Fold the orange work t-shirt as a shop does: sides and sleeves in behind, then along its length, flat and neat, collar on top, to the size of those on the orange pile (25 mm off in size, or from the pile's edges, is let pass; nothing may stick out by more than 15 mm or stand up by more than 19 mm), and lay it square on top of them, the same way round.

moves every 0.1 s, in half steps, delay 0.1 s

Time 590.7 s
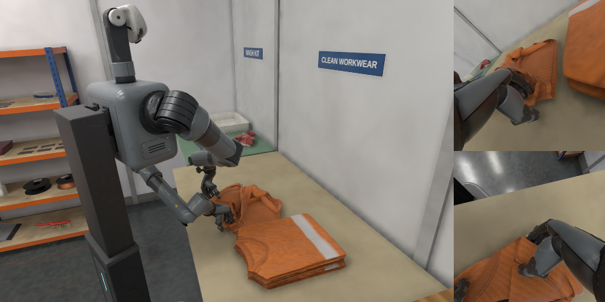C521 R473682549544580459441560554051t517513623i527580625m506581625r484580621e495592481 L486688505508599511442513420037t517480624i526426624m506426625r485425621e397615528

L502500499
hold
L500500500
hold
Rt500505500i500495500m500495500r500495500 L501500502t500494500i500504501m500506500r500506500
R500498500 L503500503496500501500
Rt500505500i500495500m500494500r500495500 L504500505495498504500t500494500i500505500m500506500r501506500
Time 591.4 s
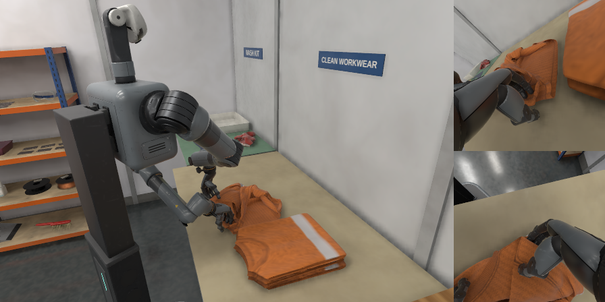C521 R473682548544580459441560554049t517514623i527579625m506579625r485579621e495592481 L486688505508599511442513420035t517479624i526427625m506427625r485427621e397615528

Rt500504500i500495500m500494500r501494500 L504498505495498504500t500495500i499507500m500506500r501506500
R500498500t500504500i500495500m500494500r501494500 L504498505493500505500t500496500i499507500m500506500r501506500
Rt500504500i500495500m500494500r501494500 L502498506493500505500t500496500i499506500m500506500r501506500
R500498500t500504500i500495500m500494500r501494500 L501498504t500495500i499507500m500506500r501506500
Rt500504500i500495500m500494500r501494499 L503498503498500501500t500495500i499507500m500506500r501506500
